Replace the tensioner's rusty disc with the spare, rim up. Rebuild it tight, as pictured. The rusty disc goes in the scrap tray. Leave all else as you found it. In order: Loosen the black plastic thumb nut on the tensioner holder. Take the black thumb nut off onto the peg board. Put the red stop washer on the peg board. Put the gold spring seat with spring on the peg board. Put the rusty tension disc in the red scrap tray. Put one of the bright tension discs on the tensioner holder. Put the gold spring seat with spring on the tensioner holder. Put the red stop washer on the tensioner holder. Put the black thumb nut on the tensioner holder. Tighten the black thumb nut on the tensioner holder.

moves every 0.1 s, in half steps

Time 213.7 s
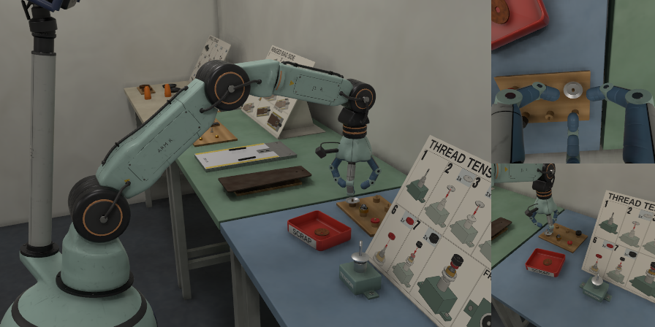C521 R564652586500600500530500595043t500470632i526515633m474515633e485572554

R500530502
R500536500
R500532500
R500520500
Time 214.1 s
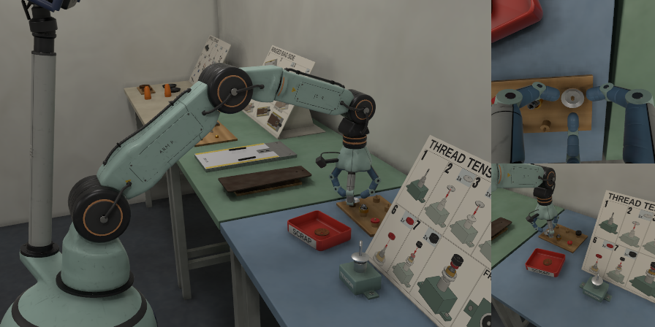C521 R564658586500600500530500595043t500470632i526515633m474515633e486574555

hold
R500502500
Rt500503500i495497500m505497500
hold
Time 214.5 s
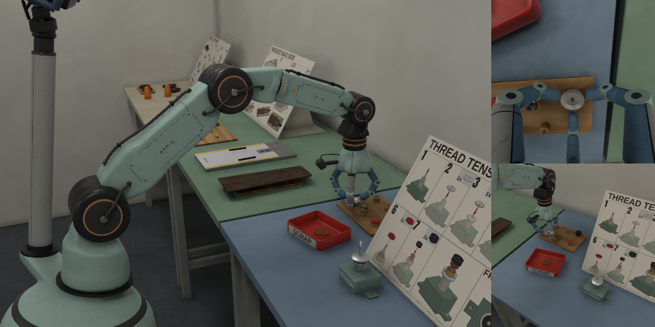C521 R564659586500600500530500595039t500471632i524514633m477514633e487574555

Rt500506500
Rt500505500i495497500m505497500
Ri495497500m505497500
Rt500503500i495497500m505497500
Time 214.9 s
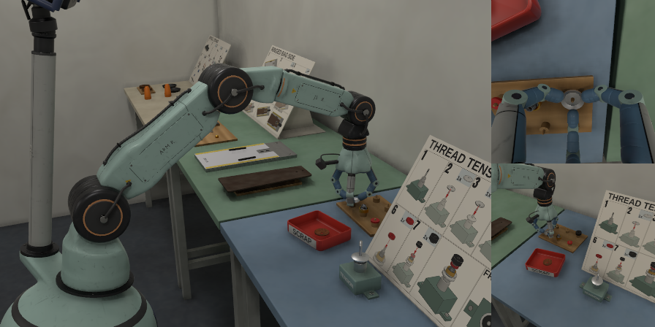C521 R564659586500600500530500595029t500476633i519511634m481511633e487574555

Rt500500499i498499498m502499498
Rt500502498i495498496m505498496
Rt500503497i493497495m506497495
Rt500504498m507496496
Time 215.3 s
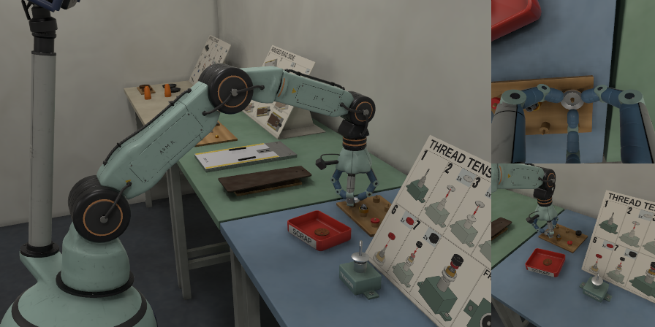C521 R564659586500600500530500595029t500476632i519511633m481511633e487574555

Rt500505498i492496496
hold
Ri492496495
R500498500t500505497
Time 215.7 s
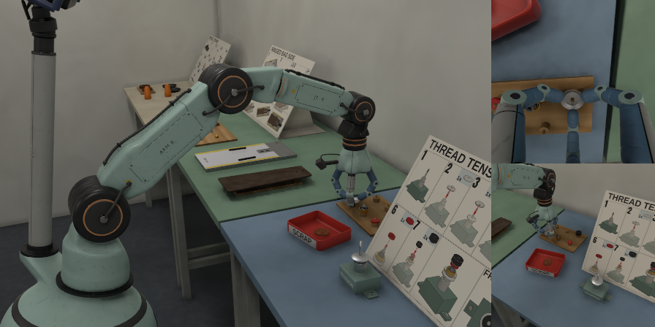C521 R564659586500600500530500595029t500476633i520511633m481511633e487574555

R500492500
R500482500
R500464500
R501450496
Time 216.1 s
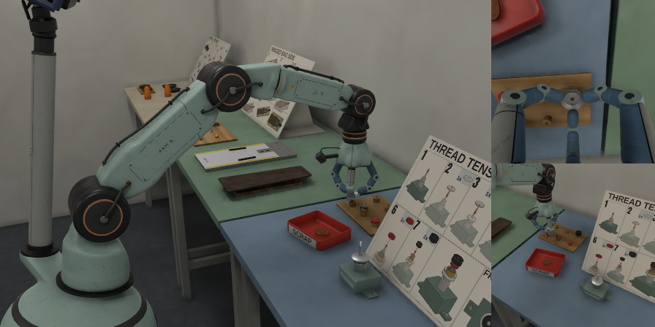C521 R564653586500600500530500595029t500476632i519511633m481511633e486573554

R497448468
R492452438
R489460414
R487472400
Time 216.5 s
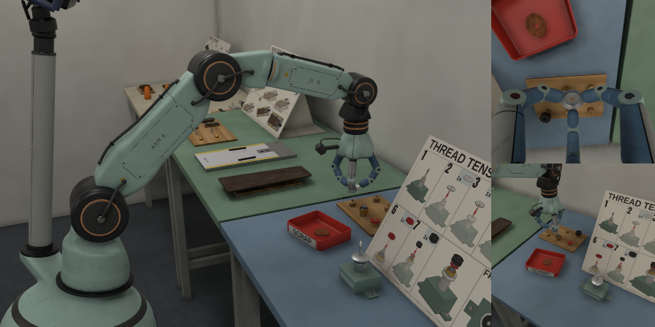C521 R563644571501600501530499595029t500476632i519511633m481511633e481565548

R487480398
R486480394
R486480396
R488480396
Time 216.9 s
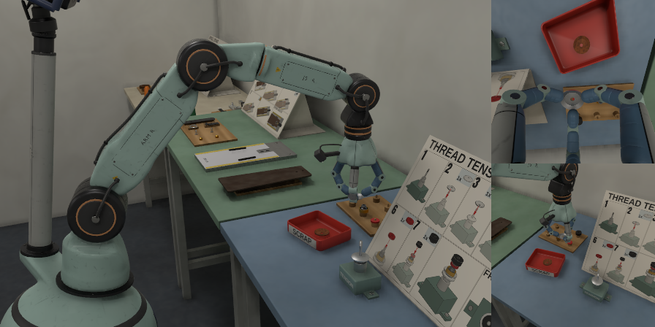C521 R560640548501600501530499595029t500476632i519511633m481511633e476557539

R488480396
R486480396
R486480396
R487484398
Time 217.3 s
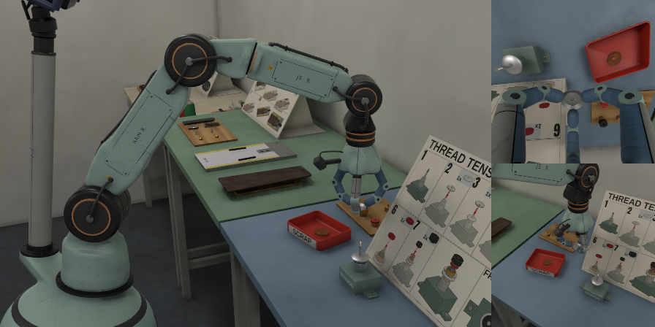C521 R557635526501600501530499595029t500476632i519511633m481511633e472553531

R486484394
R486488396
R489492406500500502500
R490494422
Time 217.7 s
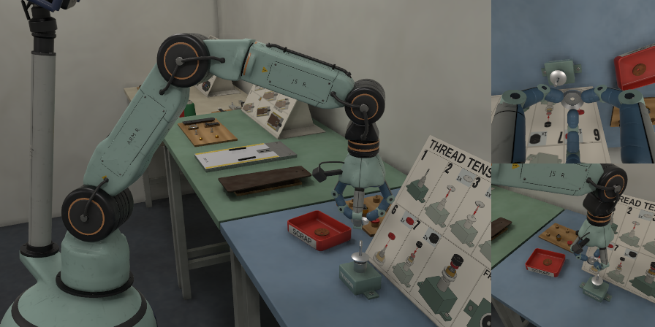C521 R554633504500600501530499595029t500476632i519511633m481511633e471552524

R494496446
R496498466
hold
R499500496
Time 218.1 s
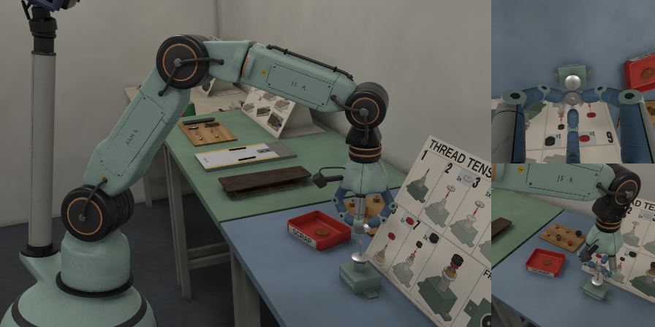C521 R553633498500600501530499595029t500476632i519511633m481511633e472552521

hold
hold
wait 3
R502510502
R503520503498500500500
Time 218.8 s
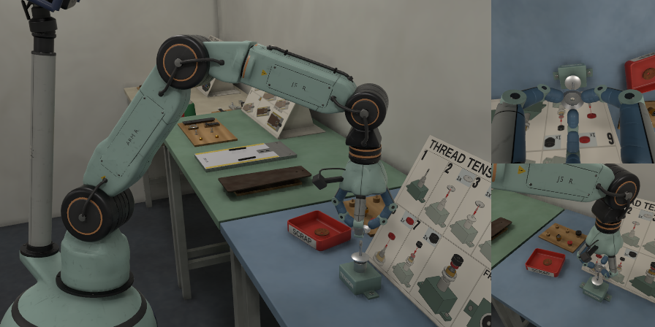C521 R553634498500600500530500595029t500476632i519511633m481511633e472552521

R502528502
R502528502
R500522500
R500514500
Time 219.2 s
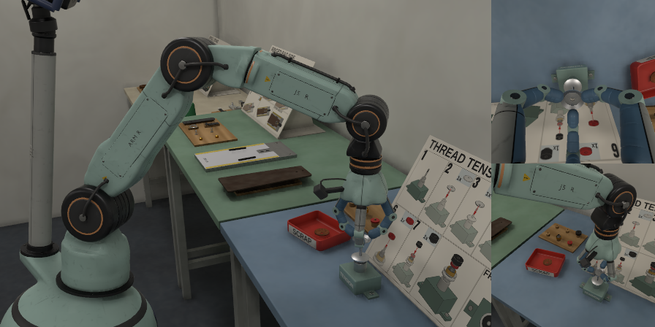C521 R554639498499600500530500595029t500476632i519511633m481511633e473553521

R500516500
R500524500
R500526500
R500524500m506495496
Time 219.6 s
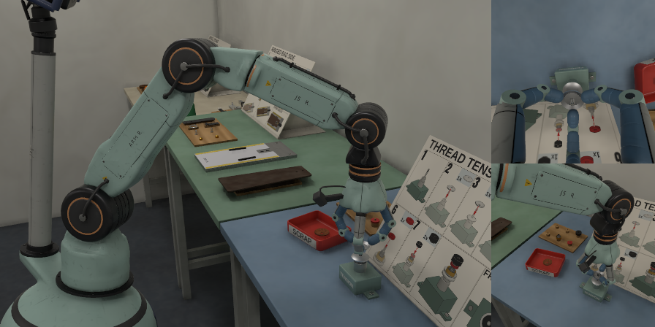C521 R553644499499600500530500595029t500476632i519511632m481511633e474554521

R500528500
R500520500
R500510500
hold
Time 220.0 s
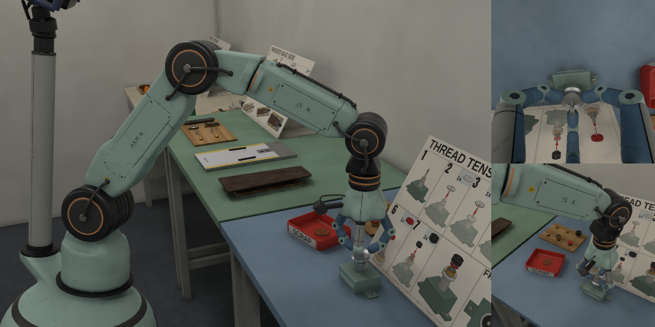C521 R553647499499600500530500595029t500475632i519511632m481510633e476555521

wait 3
Rt500503498i496498498m503497498
Rt500499500i499500500m501500500
Rt500498500i502501500m498501500
Rt500495500i504502500m496502500
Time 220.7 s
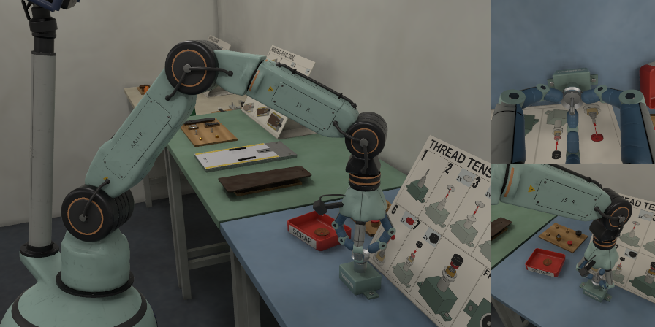C521 R553647499500600500530500595030t500475632i519511632m481510633e475555521

Rt500495500i506504500m493504500
hold
hold
hold
Ri501500501m500501500
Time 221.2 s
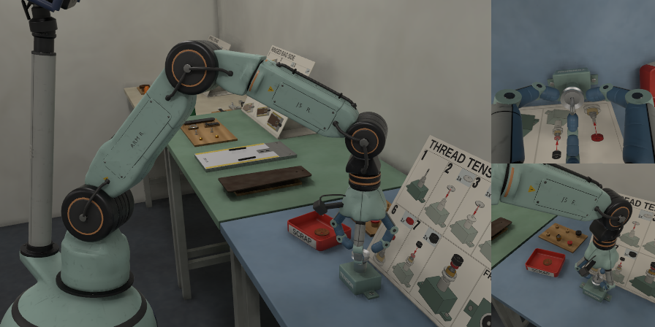C521 R553647498500600500530500595043t500470632i525515632m474514633e475555521

hold
hold
R500490500500488500500
R500476500500478500500
R500454500500474500500
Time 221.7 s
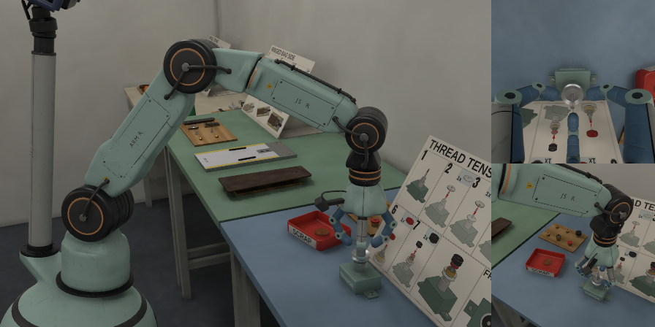C521 R554645499500600500522501598044t500470632i526515633m474515633e475554521

R501442504502472500500t500503501i495498500m505497500
R503448530502472500500
R505466558500472500500t500506501i496498500
R510486586500472500500t500503499i497498498m502498498
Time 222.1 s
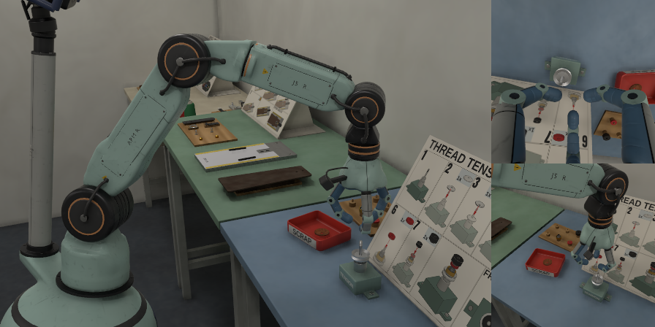C521 R554634507500600500498500600034t500474633i521513633m479512633e472552524

R513502600500474500500t500503500i499499500m501500500
R515512603500474500500t500500499i497498499m503498499
R515516603500472500500t500499500i500500501m500500501
R518520605502472500500t500501500
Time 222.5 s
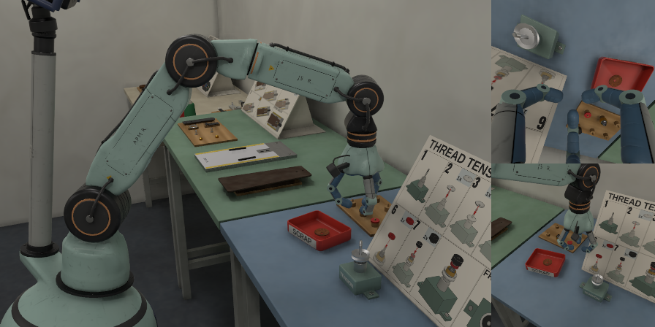C521 R558637530500600499477501597031t500475632i520511632m480511632e473553531

R522520604502474500500
R523522601500474502500t500501500
R525522601500472500500
R528522602502472500500
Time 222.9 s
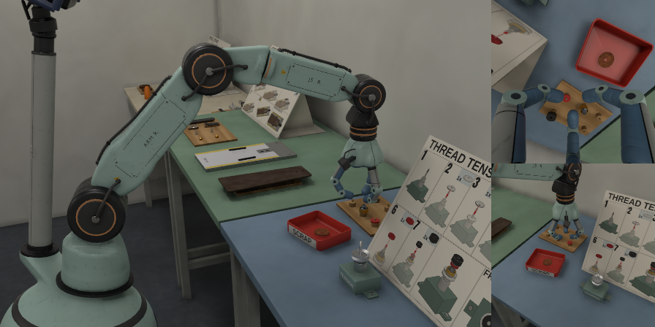C521 R563641553500600499458501591031t500476632i520512633m480512633e479559539

R529522598502474500500
R528530586502478500500
R522536569502484500500
R513532540502492500500
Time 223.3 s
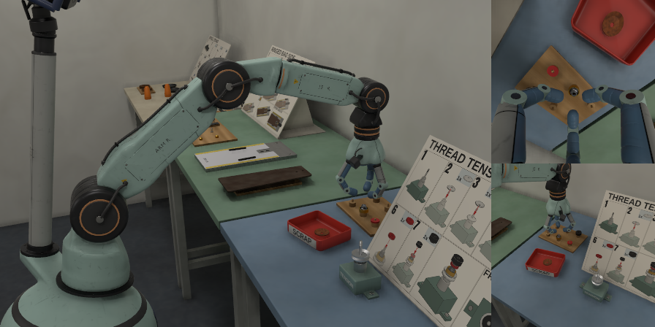C521 R568648570499600499445500584031t500476632i520512633m480512633e486569547

R507524521
R502512508
R500504502
hold
hold
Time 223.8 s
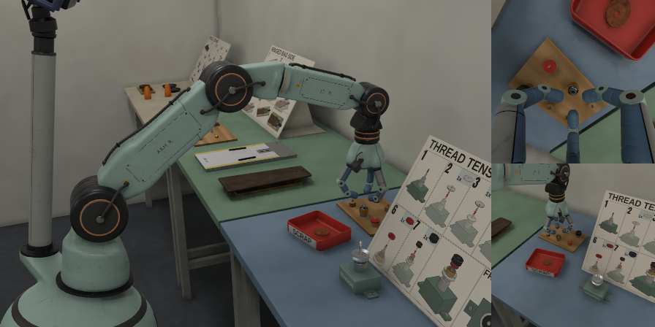C521 R569650571500600500445500584031t500476632i520512633m480512633e487571548

hold
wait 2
R500508500
R500516500
R498530500500498498500
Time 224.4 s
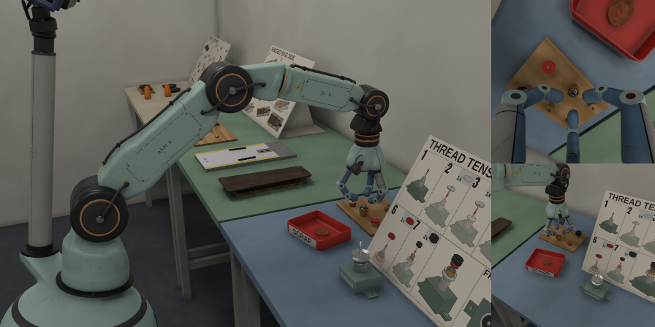C521 R569652571500600500445500584031t500476633i520512633m480512633e487571548

R498538500
R500530500500500500500
R500520500
R500510500
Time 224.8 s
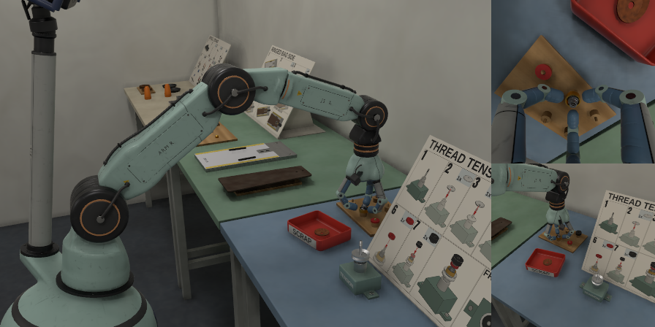C521 R569658571500600500445500583031t500476633i520512633m480512633e488573548

hold
hold
Rt500505500i495497500m505497500
hold
Rt500505500i495497500m505497500
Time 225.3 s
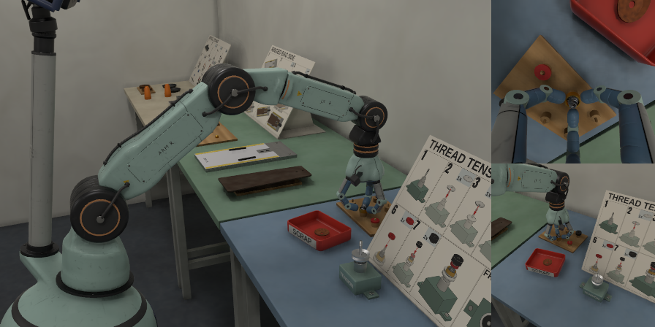C521 R569659571500600500445500583024t500480633i517510633m483510633e488573548

Rt500504500i495497499m505497499
Rt500503500i495497500m505497500
Rt500499500i499499499m501499499
Rt500502498i495497497m505497497
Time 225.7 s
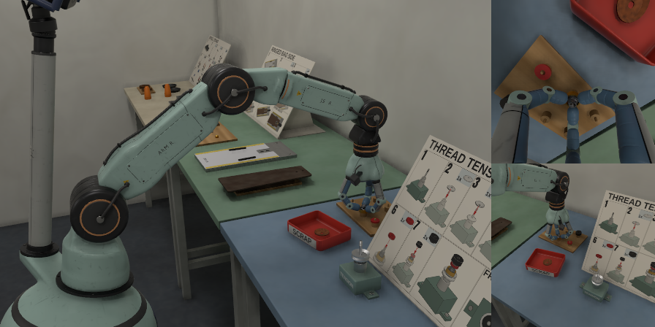C521 R569658571500600500445500583018t500482633i514508634m485508634e488573548

Ri495497496m505498496
Rt500503498i494497497m506497497
Rt500504498i494497496
Ri493497496m507496496
Rt500505497i492496495
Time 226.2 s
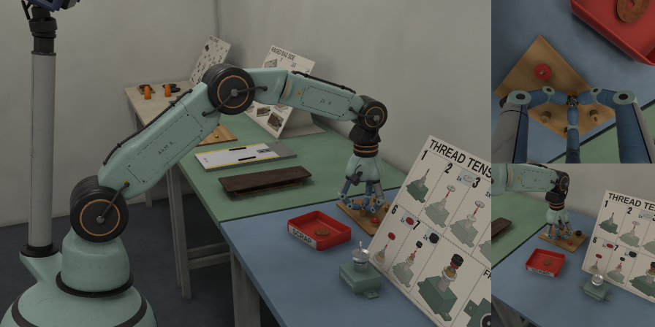C521 R569658571500600500445500583017t500482632i514508633m486508633e488573548

Rm508495495
R502500500t500506497i491495494m509495494
R502494500
R500484500t500507496i489495493m510494493
R500466500
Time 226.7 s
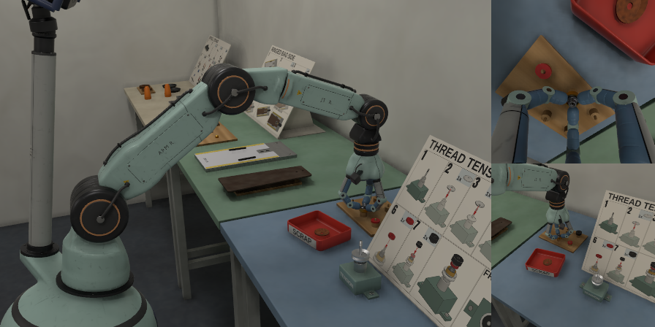C521 R569657571500600500445500583017t500482633i514507633m486508633e488572548

R499452496
R491448471
R483448442
R473460420
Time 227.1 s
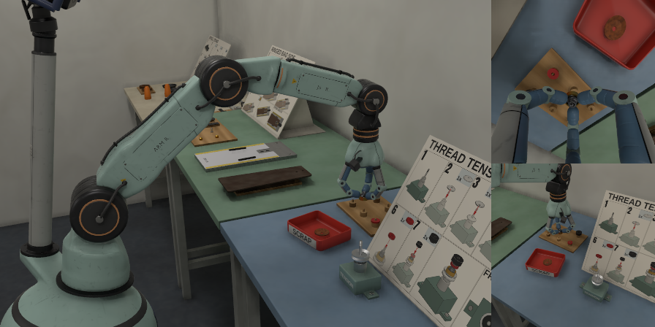C521 R567646565500600500445500583017t500482633i514507633m486508633e484566545

R471470408
R471474402
R473474401
R475476401
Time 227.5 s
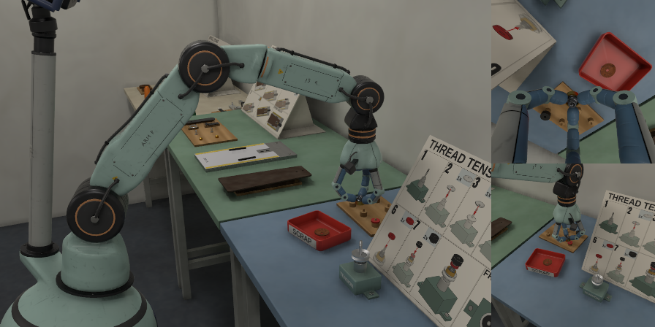C521 R561640544501600500445500583017t500482633i514507633m486508633e476557537

R479476400
R481476400
R483478399
R485484399
